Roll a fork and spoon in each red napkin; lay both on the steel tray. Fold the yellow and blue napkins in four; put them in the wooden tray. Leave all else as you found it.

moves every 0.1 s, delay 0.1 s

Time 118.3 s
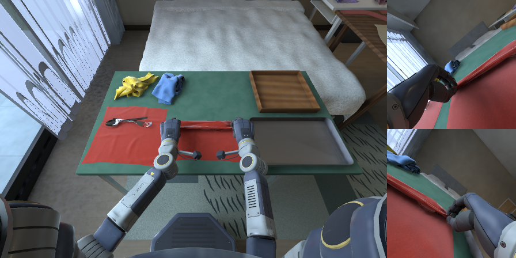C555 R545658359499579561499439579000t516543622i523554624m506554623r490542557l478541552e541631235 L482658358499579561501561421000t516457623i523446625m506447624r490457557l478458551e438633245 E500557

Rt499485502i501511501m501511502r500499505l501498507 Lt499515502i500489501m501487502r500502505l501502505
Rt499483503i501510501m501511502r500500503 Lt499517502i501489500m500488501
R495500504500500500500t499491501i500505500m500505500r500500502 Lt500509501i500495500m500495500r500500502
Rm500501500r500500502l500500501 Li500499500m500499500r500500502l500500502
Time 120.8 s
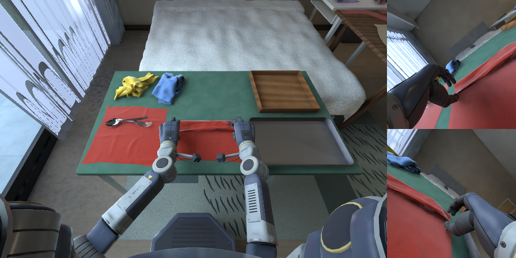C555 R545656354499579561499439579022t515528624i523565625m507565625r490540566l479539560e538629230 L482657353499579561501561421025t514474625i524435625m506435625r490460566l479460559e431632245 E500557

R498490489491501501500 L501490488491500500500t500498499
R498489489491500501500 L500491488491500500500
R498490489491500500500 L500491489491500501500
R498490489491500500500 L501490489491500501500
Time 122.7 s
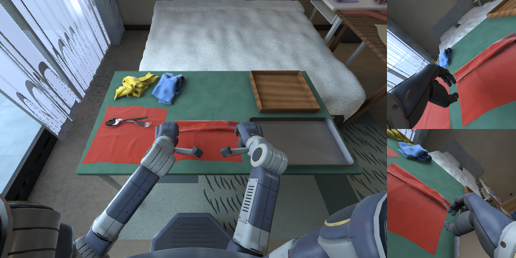C555 R545646337500597526500474597022t515528624i523565625m507565625r490540566l479539560e522624234 L482646336500597526502526404023t515472624i524435625m506435625r490460566l479460559e436633245 E500557

hold
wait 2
Lt500501501i500498501m500501500
Lt500509502i499488502m499508494
Lt500523502i497474502m499521476
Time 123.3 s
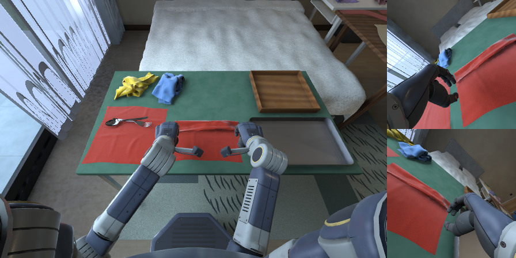C555 R545646337500597526500474597022t515528624i523565625m507565625r490540566l479539560e522624234 L482646336500596526502526404024t515473625i524433626m506435625r490460566l479460559e436633245 E500557

Lt501533499i496468499m500521459
Lt501530497i493473496m501511463
Li494485496m501500476
Lm500499489
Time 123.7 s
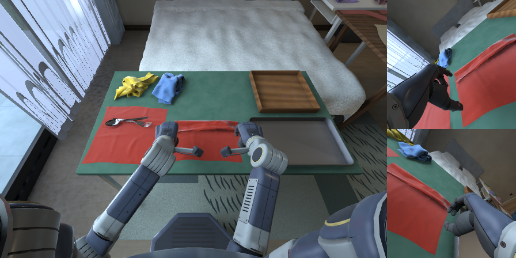C555 R545646337500597526500474597022t515528624i523565625m507565625r490540566l479539560e522624234 L482646336500596526502526404065t515507624i518398625m506457582r490460566l479460559e436633245 E500557

Lt500503499
hold
Rt499499500i500502501
Rt499491502i499512503m499492494
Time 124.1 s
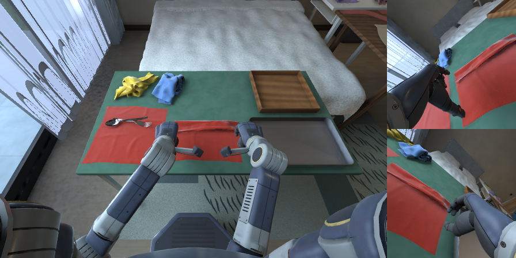C555 R545646337500597526500474597022t515528624i523566625m507565625r490540566l479539560e522624234 L482646336500596526502526404072t515512623i515395624m506457575r490460566l479460559e436633245 E500557

Rt499477502i497526502m498479476
Rt500467500i493533499m499479459
Rt501469497i493527496m500489463
Ri498515496m501500478
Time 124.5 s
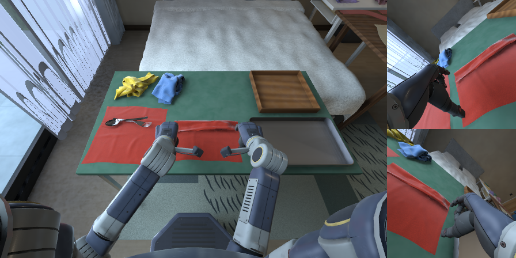C555 R545646337500597526500474597060t515496625i517600626m505543586r490540566l479539560e522624234 L482646336500596526502526404072t516512623i515395624m506457575r490460566l479460559e436633245 E500557

Ri498505498m501499492
Rm501500495
Rm500500496
Rm500501497
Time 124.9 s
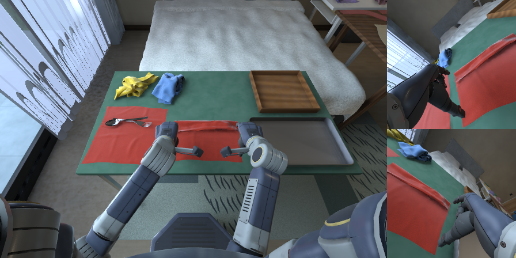C555 R545646337500597526500474597071t515488623i515605624m506544575r490540566l479539560e522624234 L482646336500596526502526404072t516512623i515395624m506457575r490460566l479460559e436633245 E500557

hold
hold
Le490497493
hold
L500502502e492497491
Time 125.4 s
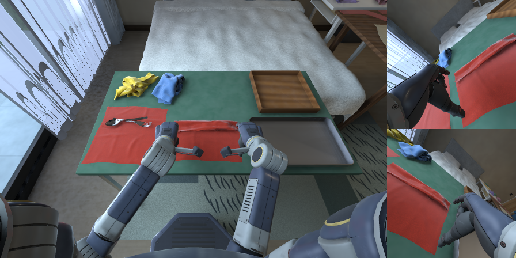C555 R545646337500597526500474597072t515487623i515605624m506544574r490540566l479539560e522624234 L482646337500596526502526404072t516512623i515395624m506457575r490460566l479460559e438633244 E500557

Le493498490
hold
Le492497490
Rt500501500i500498501 Lt500498501i500501500
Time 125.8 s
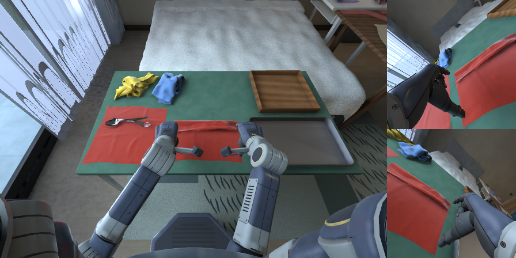C555 R545646337500597526500474597072t515487623i515605624m506544574r490540566l479539560e522624234 L482646336500596526501526404072t516512623i515395624m506457575r490460566l479460559e440633243 E500557

R499501503500498500500t500509502i500484502 L500502502499501501500t500485502i500509502
R499501503499496500500t500512502i500482502 L500502501499504501500t500483501i500512501e489497489
R498500502499493500500t500515501 L499502500498507501500i500515501
R498501501498490500500t500511500i500490500 L499502498498510501500t500491499i500512500
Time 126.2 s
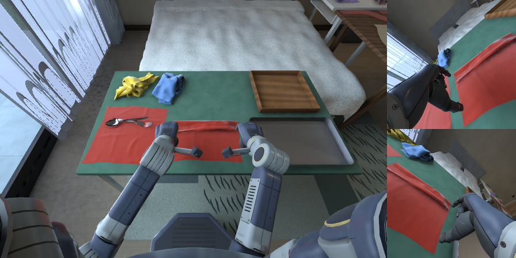C555 R545647336500597525494476597051t515500625i515588626m506544574r490540566l479539560e525626234 L482646336500597525496525403049t516496624i515408625m506457575r490460566l479460559e441633242 E500557

R498502500497488500500t500509500i500489500 L499503498497512501500t500486500i500512500
R498502499497486499500t500510500i500490500 L498504498496514502500t500485500i500512500
R498502498496484499500t500510500i500489500 L498504497496515502500t500487500i500512500
R498502498496484499500t500509500i500494500 L498504497496515501500t500491500i500511500
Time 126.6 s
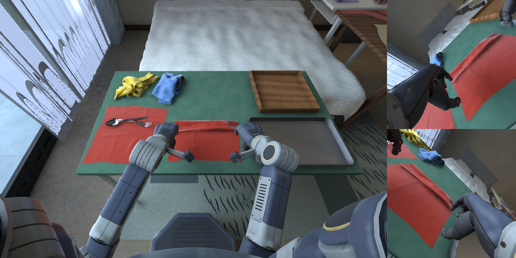C555 R545647334497598519474481594032t515512625i515576626m506544574r490540566l479539560e534630237 L482647334503598519476520405026t516481624i515423626m506457575r490460566l479460559e440633240 E500557

R499503498496484499500t500509500i500494500 L498504497496515501500t500496499i500507499m500500499r500500499
R499503498496485500500t500509500 L498503497496516502500t500501500i500503500r499500500
R499503498496485500500t500505499i500490498m500500499r500500499l500500499 L498504497496516502500t500499500i500504500
R499503498496484499500i500499499m500499500r500499500l501500500 L498504498496515502500t500488498i501513497m500500498r500500498l500500498
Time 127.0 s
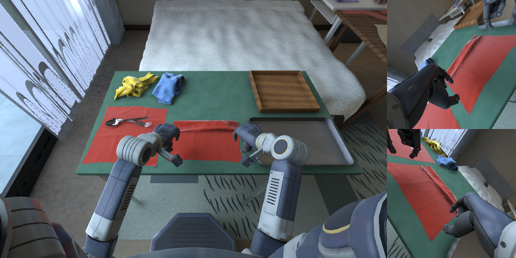C555 R545648332495599513452486587018t515522625i516568625m506544574r490540566l479539560e543633242 L481648331505599513454514412020t515478624i515430625m506457574r490460566l479460559e442633241 E500557

R498503498496484499500t500502500m500500501r500500501 L498504498496515502500t500498500i500501500m500500501r500500501l500501500
R498504498496485499500i499503501m500500501r500500501 L498505498497515502500t500493499i500506499m500499500r501500500
R499505498497485499500 L498506498497515502500t500505501i499494501m500500502r500500501
R498506498498484499500 L499506498498516502500i499496501m500500501
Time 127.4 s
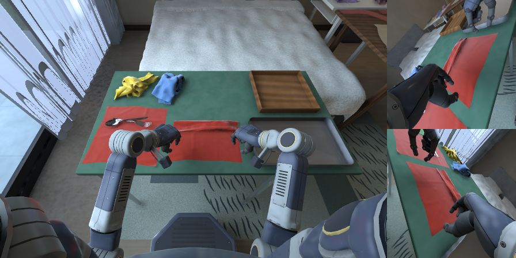C555 R544649329495600506433492574017t516524625i515569626m506543575r490540566l479539560e551634247 L481649329505600507435508425010t515471623i516436624m506456574r490460566l479461559e446634244 E500557

R498506498499484498500 L500507498499516502500
R498507498499484498500 L500508499499516502500
R498508497498484498500 L499508499498515502500
R498508497498484498500 L499508499498515502500
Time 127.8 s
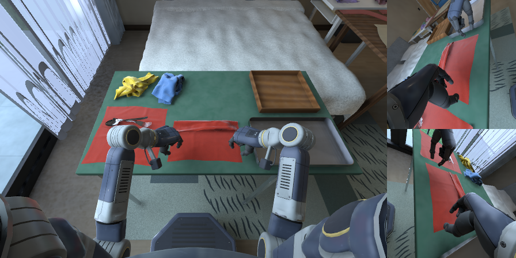C555 R543652327497600503417495555017t516524625i515569626m506543575r490540566l479539560e556635251 L481652327503600504418505442017t515475624i515431626m506457575r490460566l479461559e450635248 E500557

R498507498499484499500 L500508499499516502500
R498507498499484499500 L499508499499516502500
R498507498498486498500 L499508499498514502500
R498507498498487498500 L500507499498512502500
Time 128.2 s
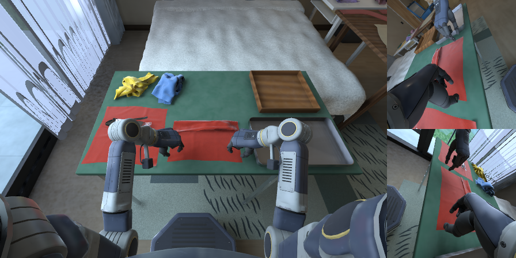C555 R543654325499600501406498535017t516524625i515569626m506543575r490540566l479539560e561634255 L481654325501600501407502463017t515475624i515431626m506457575r490460566l479461559e454634253 E500557

R498506498499489499500 L500506500499510502500
R499504500500492500500 L500505501500508501500
R499503501500496500500 L499504501500505500500
hold
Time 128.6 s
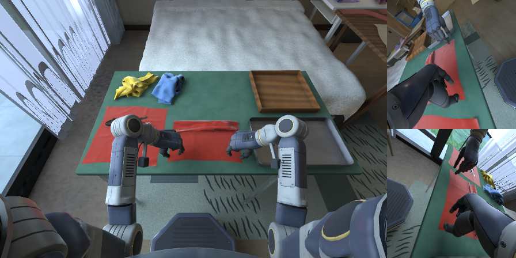C555 R542655324500600500403500523017t516524625i515569626m506543575r490540566l479539560e563634256 L481656324500600501403500475017t515475624i515431626m506457575r490460566l479461559e456634255 E500557

R499502502
hold
hold
R500502502499499500500
hold
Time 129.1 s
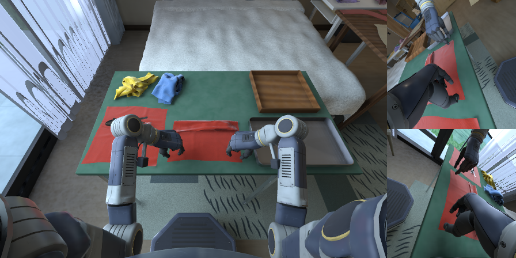C555 R542656323500600500403500523017t516524625i515569626m506543575r490540566l479539560e563634256 L481656324500600501403500475017t515475624i515431626m506457575r490460566l479461559e456634256 E500557

L499503503
hold
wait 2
R499502503 L499503502
R499504503 L499504502
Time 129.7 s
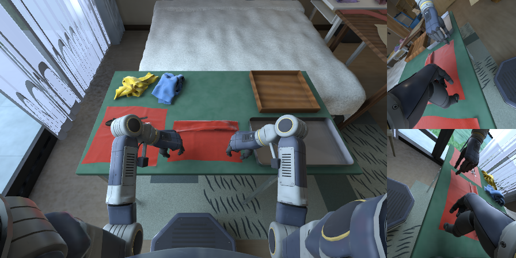C555 R542656323500600500403500523017t516524625i515569626m506543575r490540566l479539560e563634256 L481656324500600501403500475017t515475624i515431626m506457575r490460566l479461559e456634255 E500557

R499506502501500500500 L499506502
R499507502 L500507502
R499507502500500501500 L500508502499499500500
R499507502500500501500 L500509503
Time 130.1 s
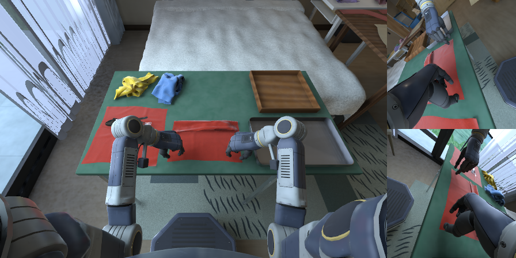C555 R542657323500600501403500523017t516524625i515569626m506543575r490540566l479539560e562634255 L482657324500600501403500475017t515475624i515431626m506457575r490460566l479461559e455634255 E500557

R499507503 L500509503
R499507503 L499507502500500499500
R499506502 L499506502
R499505502500500501500 L499505503
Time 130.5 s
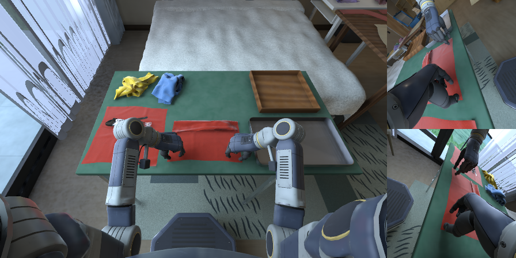C555 R542660323499600501403499523017t516524625i515569626m506543575r490540566l479539560e561634254 L482660324501600500403501474017t515475624i515431626m506457575r490460566l479461559e454634254 E500557

hold
hold
hold
Rt499500500 L499503502
R500503503 L499504502
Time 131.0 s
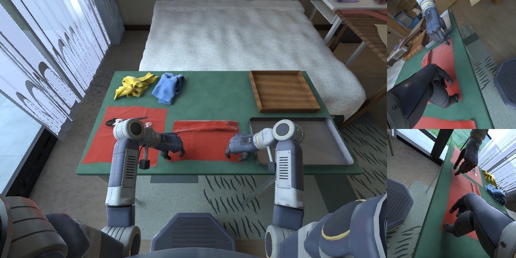C555 R542660323498600501403498523017t516524625i515569626m506543575r490540566l479539560e560634254 L482660324501600500403501475017t515475624i515431626m506457575r490460566l479461559e454634254 E500557

R500504503
L499504503
R499504502 L499505503
L499506503
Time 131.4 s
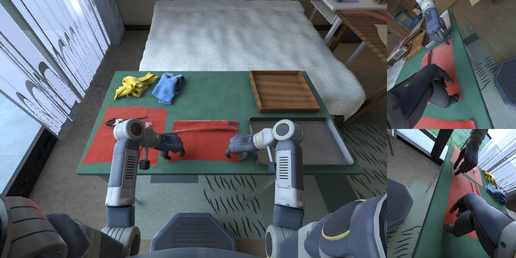C555 R542661324499600501403498523016t515525625i515569626m506543575r490540566l479539560e561634255 L482661324501600500403501475017t515476624i515431626m506457575r490460566l479461559e454634254 E500557

R499505503 Lt499500501
hold
L499505503
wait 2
Rt499499500
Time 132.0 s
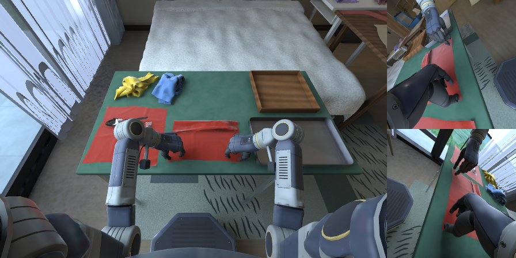C555 R542661324499600501403499523017t515524624i515569626m506543575r490540566l479539560e561634255 L482661324501600500403501474017t515476625i515431626m506457575r490460566l479461559e455634254 E500557

hold
Lt499501500
hold
Rt500505500i501494500 L499506503t499494500i500506500
R499504503i500494500 L500506503t500494500
R497504503i500494500 L501506503t500493500i501506500
Rt500505500i500493500 Lt500492499i501507500
R497505503i501493500 L501506503t500492499i500506500
